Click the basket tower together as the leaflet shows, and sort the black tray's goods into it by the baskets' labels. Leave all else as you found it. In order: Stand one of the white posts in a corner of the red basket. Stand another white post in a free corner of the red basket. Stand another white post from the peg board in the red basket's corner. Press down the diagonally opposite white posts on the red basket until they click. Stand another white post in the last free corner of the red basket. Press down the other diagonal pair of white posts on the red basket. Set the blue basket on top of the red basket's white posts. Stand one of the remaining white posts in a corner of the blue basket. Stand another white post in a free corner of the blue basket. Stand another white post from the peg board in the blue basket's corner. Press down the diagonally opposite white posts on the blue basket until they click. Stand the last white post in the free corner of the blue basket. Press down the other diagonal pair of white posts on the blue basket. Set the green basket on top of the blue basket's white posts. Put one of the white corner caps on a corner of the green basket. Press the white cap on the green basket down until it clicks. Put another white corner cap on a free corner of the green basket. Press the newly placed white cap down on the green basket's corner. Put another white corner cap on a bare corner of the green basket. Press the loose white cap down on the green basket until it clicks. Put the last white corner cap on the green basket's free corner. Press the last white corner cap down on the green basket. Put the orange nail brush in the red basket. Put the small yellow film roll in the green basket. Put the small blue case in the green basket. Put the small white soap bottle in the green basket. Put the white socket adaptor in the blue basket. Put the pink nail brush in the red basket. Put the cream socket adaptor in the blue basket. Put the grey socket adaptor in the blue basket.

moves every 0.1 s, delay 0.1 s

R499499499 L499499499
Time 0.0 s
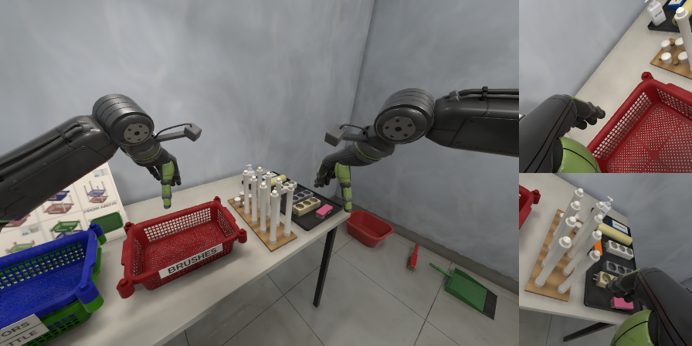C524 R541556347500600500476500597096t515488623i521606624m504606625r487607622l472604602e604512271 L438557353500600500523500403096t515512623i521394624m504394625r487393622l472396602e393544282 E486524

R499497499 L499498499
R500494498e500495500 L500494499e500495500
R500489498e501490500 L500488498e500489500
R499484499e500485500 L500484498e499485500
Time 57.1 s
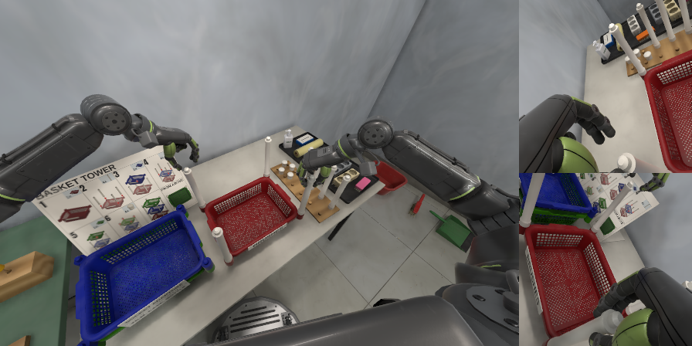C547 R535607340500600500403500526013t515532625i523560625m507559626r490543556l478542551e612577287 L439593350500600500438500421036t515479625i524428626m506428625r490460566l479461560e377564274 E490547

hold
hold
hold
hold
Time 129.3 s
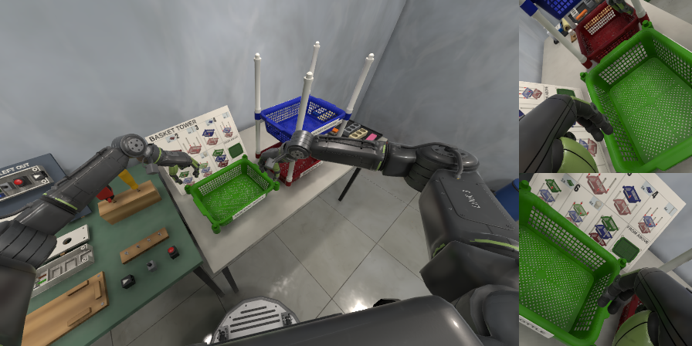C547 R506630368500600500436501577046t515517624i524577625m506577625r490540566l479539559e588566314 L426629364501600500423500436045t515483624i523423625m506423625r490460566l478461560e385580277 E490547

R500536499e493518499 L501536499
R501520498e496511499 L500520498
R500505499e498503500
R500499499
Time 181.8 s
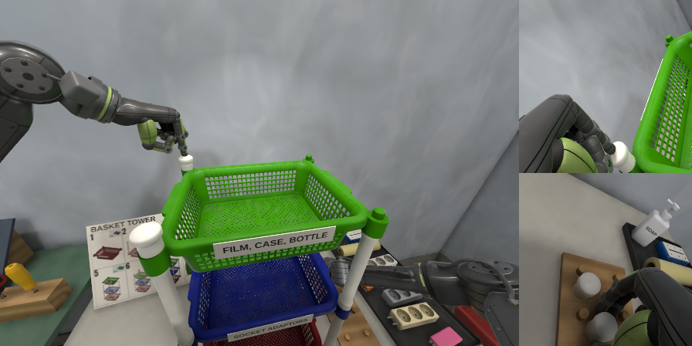C526 R564674362500600500533500594027t515524624i523566626m506567625r490540566l479540559e601580297 L451532346522594527440534428000t521456580i516446626m506456574r490460566l478461559e383548283 E494526

Rt500499500i500494500m500501500
Rt500502500i500499500m500499500 Li501507498
Rt501510498i500497499m500496498r500500499 Li501508498
Rt501517496i499495498m499492498r500500497l500500497 Li502509497
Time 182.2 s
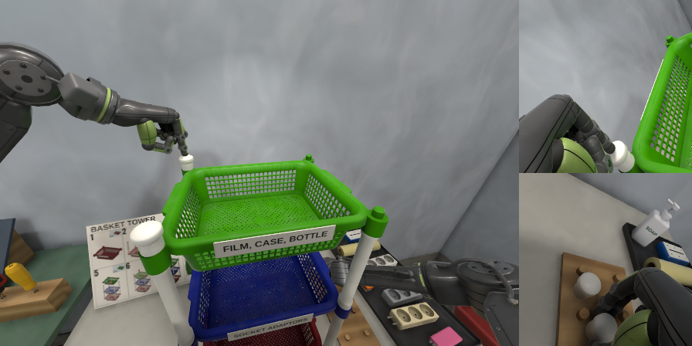C526 R564674362500600500533500594025t515524625i524562626m506565625r490540566l479540559e601580297 L451532346522594527441535428000t521456580i516446626m506456574r490460566l478461559e382548283 E494526

Rt501513497m500494498 Li502510497
Rt501513497i499493498m500493498r500500497 Li501509497
Rm500493497r500500497l501501498 L500520502i501508497
R499500501t501514497i499492498m499492497l501501498 Li501508497
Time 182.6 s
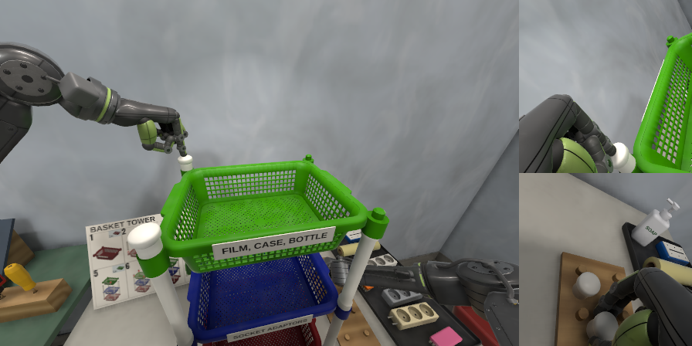C526 R564674362500600500533500594020t515527624i524562625m507564625r490540563l479540556e601580297 L451532346522594527441535427000t521456580i517450625m506456574r490460566l478461559e382548282 E494526

Rr500500497l501501498
Rt501514496r500500497l500500498
Li501507498
Rr500501498l500500498
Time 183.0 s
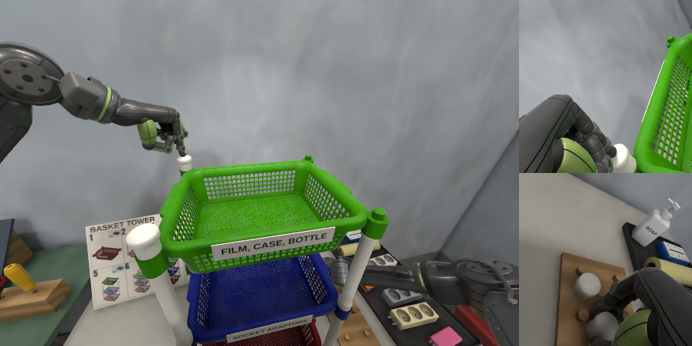C526 R564674362500600500533500594020t515527624i524561626m506563625r490540559l479541554e600580297 L451532346522594527441535427000t521456580i517451625m506456574r490460566l478461559e382548282 E494526

R499494500 L500513502
R500486500 L501501504i502509496
R502475501500498500500r499501499l500501499 L502490504i502511496
R505465501500493500500e514476493 L501480501i502508496
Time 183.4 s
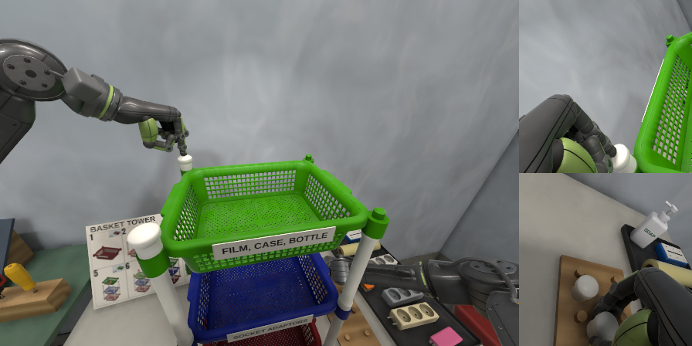C526 R564671362500600500533500594020t515528624i524561626m506563625r491541558l479541552e602579296 L452531347521595525440532427000t521456580i517453624m506456574r490460566l478461559e384546284 E494526

R512454502500489499500 L495474490500501501500i499498501
R519447503500486499500r500501499 L486476478501503500500i499495502
R520442506500484500500 L475485466501504500500i498493503e483498482
R516439509500484500500 L466497457500505500500e474507473
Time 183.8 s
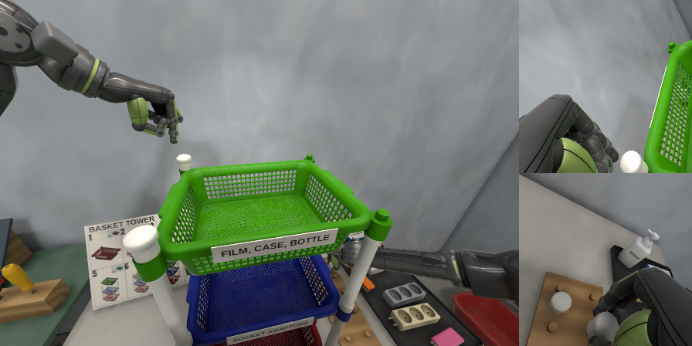C526 R569653363500600500519500598020t515528624i524561626m506563625r490542557l478542551e610567288 L449522343520595524438531428000t521456580i518457623m506456574r490460566l478461559e385541282 E494526

R509438509500485500500 L460502453500506500500e471513468
R501438508499485500500 L458502451499507500500i500499500e473512465
R495437508499485499500 L458499449499507500500e476512464
R490438506500485499500 L459497449499507500500e480511465
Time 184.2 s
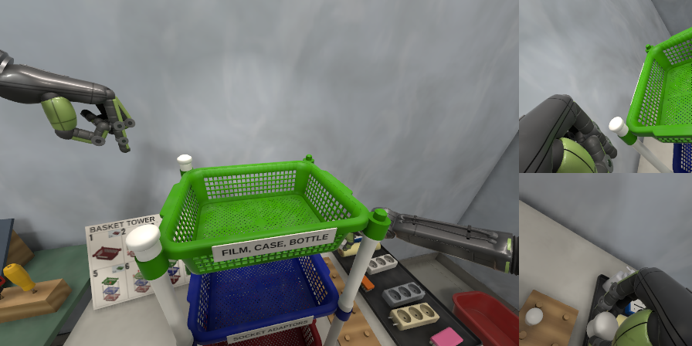C526 R574626368500600500496500600020t515528624i524561626m506563625r490542556l478542551e616556281 L433522324522595522432531434000t521456580i517453624m506456574r490460566l478461559e373545269 E494526

R486438504500485500500 L460496449499507500500i500501500
R484439503500485500500 L460498450499506500500i500500501
R482439503500485500500 L463499454499506500500
R480440503499485500500e487479512 L468499460499505500500
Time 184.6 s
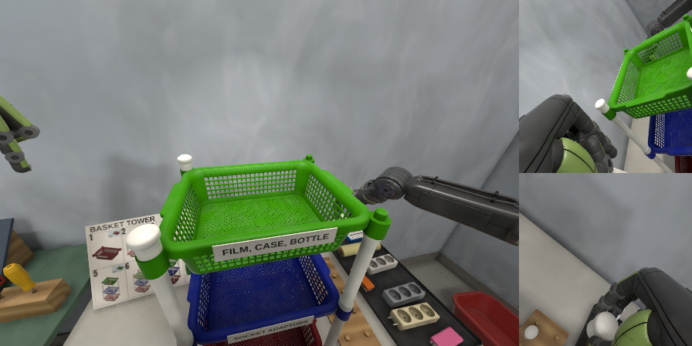C526 R568598370500600501473499596020t515528624i524561626m506563625r490542556l478542551e615549282 L415521302524595520426531440000t521456580i517452624m506456574r490460566l478461559e365550252 E494526

R478441502499485500500e484477514 L477499472499504500500
R477441501500486499500e482477514 L490499487
R476442499500486499500e479478515
R475442498500486500500e476477515
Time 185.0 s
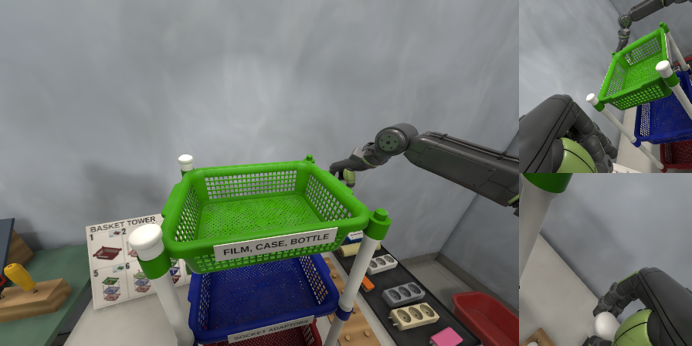C526 R559572372500600500453500588020t515528624i524561626m506563625r490542556l478542551e609540288 L405521290525595518423531444000t521456580i518453624m506456574r490460566l478461559e363552244 E494526

R474443496500485500500e473475515
R472444492500485500500
R469447488500486500500
R468452485500486500500
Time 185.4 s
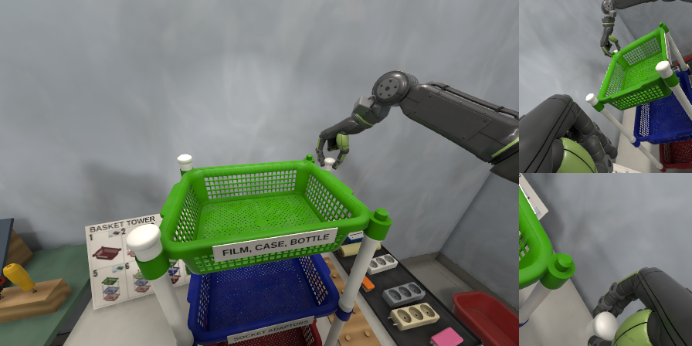C526 R546547370500600500434500575020t515528624i524561626m506563625r490542556l478542551e597529294 L406521290525595518423531444000t521456580i518453624m506456574r490460566l478461559e363552244 E494526

R470464482500489500500
R474482481500494500500
R484494486e498494497
R494499493
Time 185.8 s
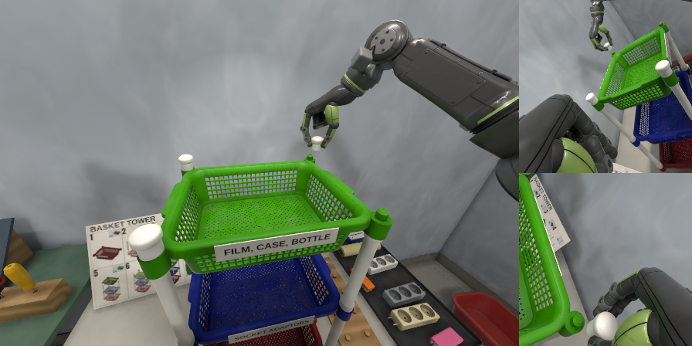C526 R533532364501600500423500563020t515528624i524561626m506563625r490542556l478542551e588522297 L406521290525595518423531444000t521456580i518453624m506456574r490460566l478461559e363552244 E494526

hold
R502500499
hold
hold
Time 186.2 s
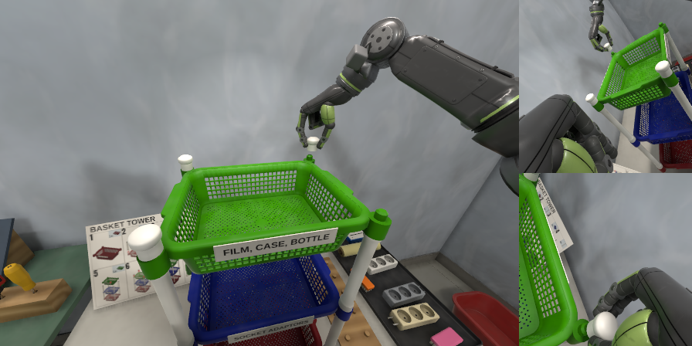C526 R531532362500600500423500563020t515528624i524561626m506563625r490542556l478542551e588521296 L406521290525595518423531444000t521456580i518453624m506456574r490460566l478461559e363552244 E494526

hold
R502499497t500513497i498492497m500493498r500501499 L502498498
L503498498
hold
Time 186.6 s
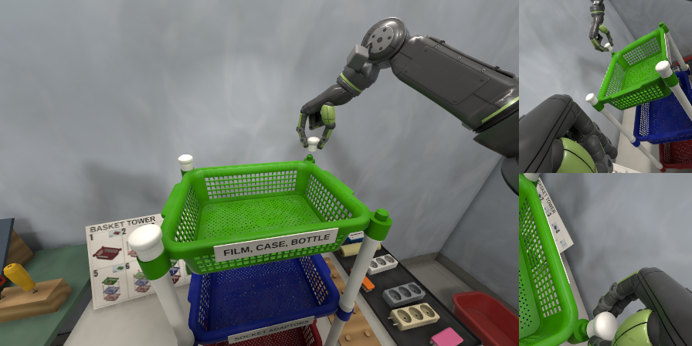C526 R531532362500600500423500563019t515528624i523561625m506563625r490542556l478542551e589521296 L406521290525595518423531444000t521456580i518453624m506456574r490460566l478461559e363552244 E494526

hold
hold
R498502497500500499500
R495505496501500497500 L501499498
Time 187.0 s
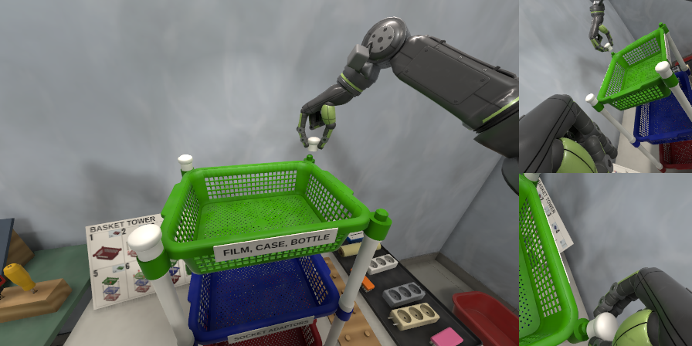C526 R531532362501600500423500563020t514527624i523561625m506563625r490543556l478542551e589521296 L406521290525595518423531444000t521456580i518453624m506456574r490460566l478461559e363552244 E494526

R497507497
R500507498
R502508499
R502507499
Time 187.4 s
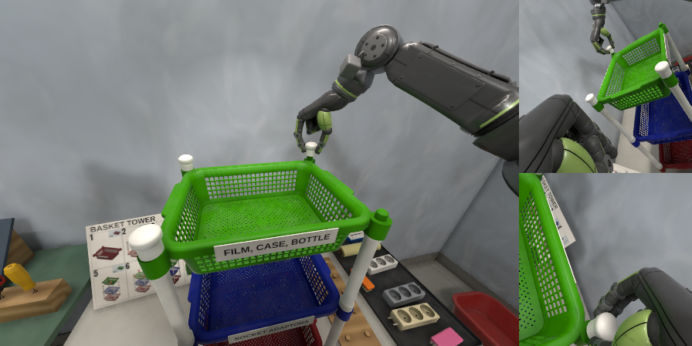C526 R529535361503600501423502563020t514527624i523561625m506563625r490543556l478542551e589522296 L406521290525595518423531444000t521456580i518453624m506456574r490460566l478461559e363552244 E494526

R502507499
R501505499
R501503499
hold
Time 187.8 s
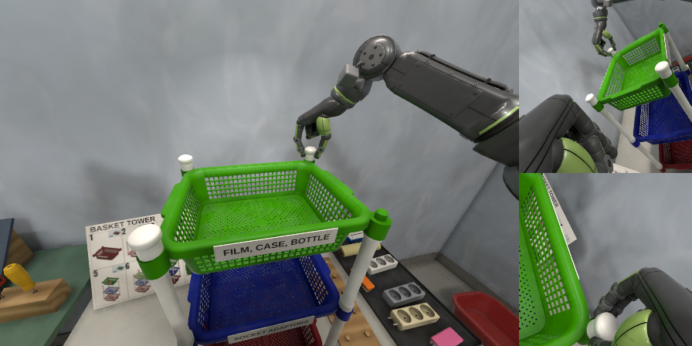C526 R529538361503600501423502563019t514527624i523560625m506563625r490543556l478542551e591523296 L406521290525595518423531444000t521456580i518453624m506456574r490460566l478461559e363552244 E494526

Rt502515496i499493498m500493497
Rt502517495i499492497m500492496
Rt501514496i499494498m500494497
R501499499t500504499i500498499m500498499
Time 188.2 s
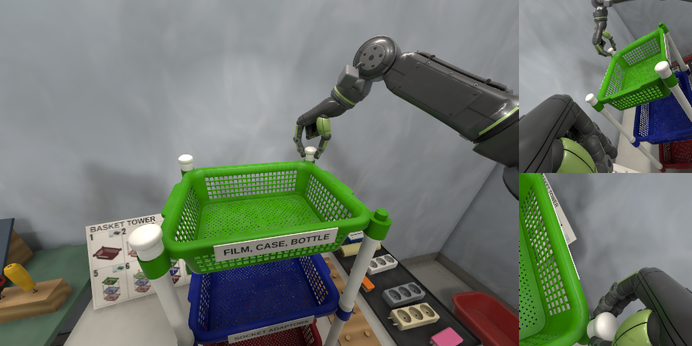C526 R530538361503600501423502563019t515528624i523560625m506563625r490543556l478542551e591523296 L406521290525595518423531444000t521456580i518453624m506456574r490460566l478461559e363552244 E494526

Rt500498500i500501500m500501500
Rt500496500i500503500m500503500
Rt500495500i500505500m500505500
Rt500484500i500520500m500519500r500498504l500500503
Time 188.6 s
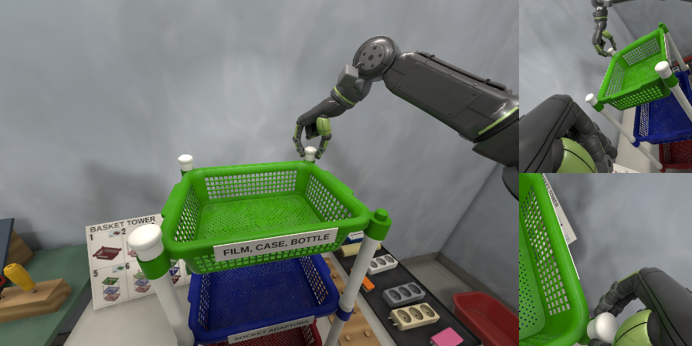C526 R529538361503600501423502563025t514524624i523563625m506565625r490543556l478542551e591523296 L406521290525595518423531444000t521456580i518453624m506456574r490460566l478461559e363552244 E494526

R502498498t500488500m500517500r500499503l500499503
R502497498i500513500m500511500r500498507l501498506
R501496499r500499504 L503499500
R501491499t501500500l500500503 L513499506
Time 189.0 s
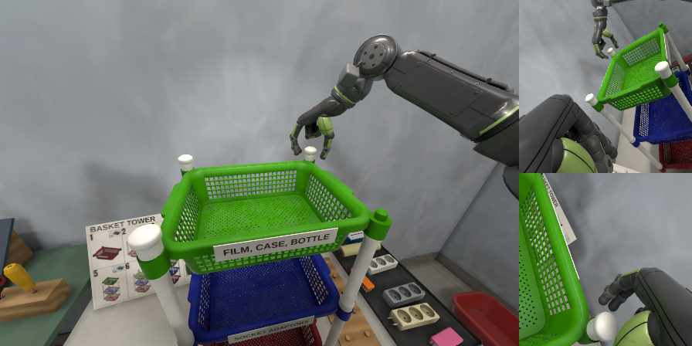C526 R530538361503600501423502563055t514512624i524581625m506582625r490541561l479540556e591523296 L406521290525595518423531444000t521456580i518453624m506456574r490460566l478461559e363552244 E494526

R501484499r500500502l500500502 L525500513500499500500
R501476499r500500502l500500502 L535500519500497500500
R503474500 L542500523501497500500
R509490508r500500502e491494501 L546500525501497500500e510491527
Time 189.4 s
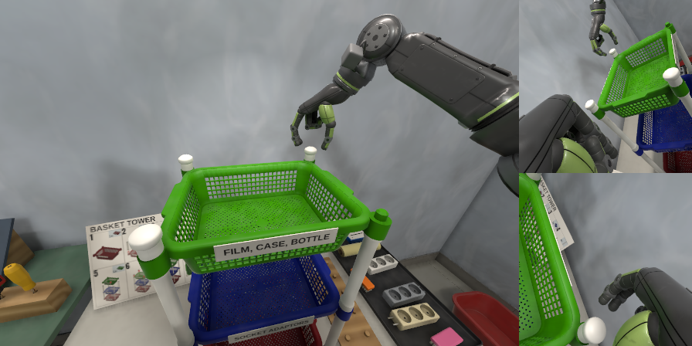C526 R529530361503600501423502563055t515512624i524581625m506582625r490540564l479540559e588521296 L418522297525595518424531442000t521456580i518453624m506456574r490460566l478461559e364551250 E494526

R517512517l500499501 L548500525500497500500e513489529
R522533521 L550499526500497500500e516488532
R523548521500500501500 L550499527501497500500
R520556517 L550500527501497500500
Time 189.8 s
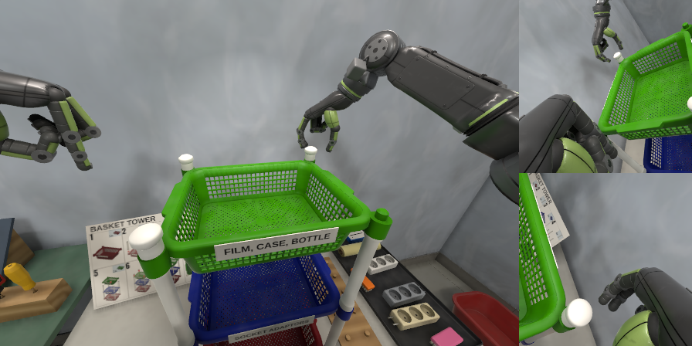C526 R536538369503600501423502563055t515512624i524581625m506582625r490540566l478539560e588522298 L439522308523595519427530439000t521456580i518453624m506456574r490460566l478461559e371546263 E494526

R518558512500500501500 L549501527501497500500
R515558507e520527497 L548501526
R512559503e518525496 L547501525501497499500
R510561500e517527496 L547501525501497499500
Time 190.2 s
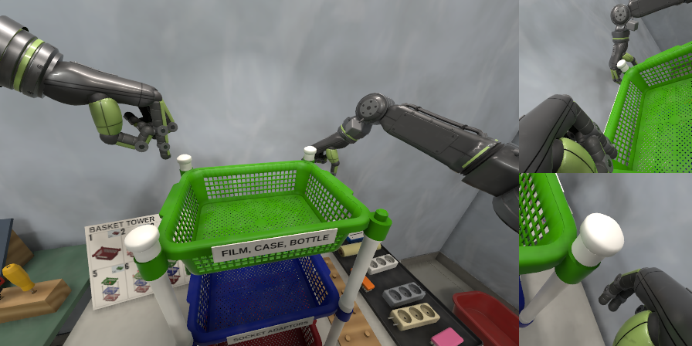C526 R543564374502600501423501563055t515512624i524581625m506582625r490540566l478539560e596535297 L460523320522595520429530437000t521456580i518453624m506456574r490460566l478461559e381540277 E494526

R509562498500500501500e515528496 L547501526501497500500
R508561497e513526495 L547501527501497500500
R508561497e510525496 L547501527501497499500
R508560496e508525497 L547500527501497499500
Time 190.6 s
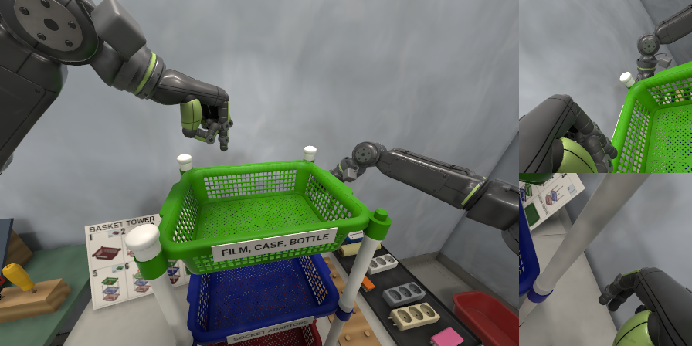C526 R548592374502600500423501563055t515512624i524581625m506582625r490540566l478539560e603547295 L481523333521595521432530433000t521456580i518453624m506456574r490460566l478461559e396535289 E494526

R508562496500500501500e506524497 L546500527500497499500
R508561497 L546498526500497500500
R508560498 L546497526501497500500
R508560499 L546496527501497499500e548488508
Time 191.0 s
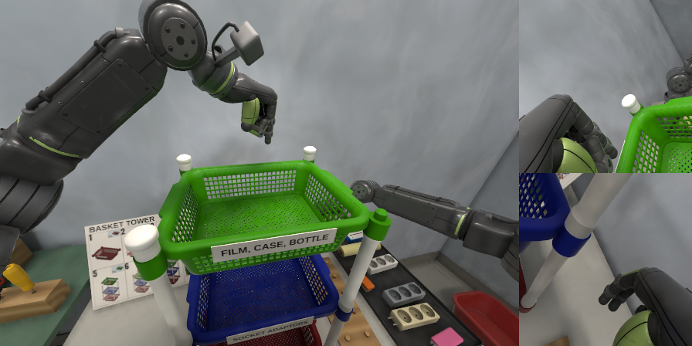C526 R552620372501600500423501563055t515512624i524581625m506582625r490540566l478539560e606558293 L503524345520596522435530430000t521456580i518453624m506456574r490460566l478461559e414530297 E494526

R508561499500500501500 L544496527501497499500
R507560500 L541497524501497499500
R506558501e488530506 L536500521501497499500e543489497
R504551500e486528506 L526506516501497500500e530489494
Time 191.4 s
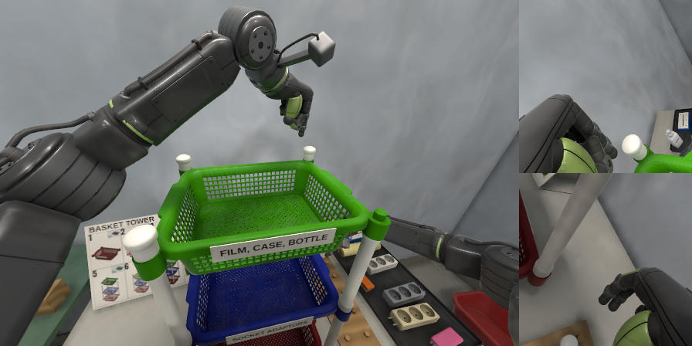C526 R555648373500600500423500563055t515512624i524581625m506582625r490540566l478539560e604571295 L523523356520595523438530428000t521456580i518453624m506456574r490460566l478461559e436525299 E494526

R503541499e487525504 L515510510e517495497
R500522499 L506507504
R499505499
hold
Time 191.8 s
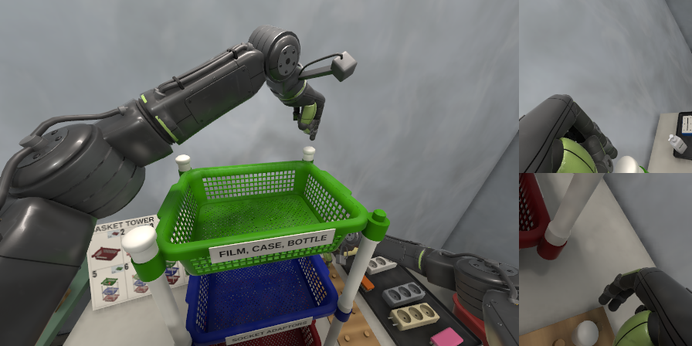C526 R557663373500600500423500563055t515512624i524581625m506582625r490540566l478539560e599581296 L529527360519595524439530427000t521456580i518453624m506456574r490460566l478461559e444522297 E494526

hold
R499498499
hold
L498499499
